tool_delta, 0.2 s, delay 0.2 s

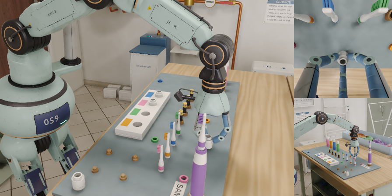R 172 438 654, 0 100 0, 77 0 64, 25, tips 0 -20 146, 18 10 146, -18 10 145. Base. Camera 486, 0 43 90, 100 0 0

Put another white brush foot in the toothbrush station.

R529486434500500500484t500509497i490494495m511494495
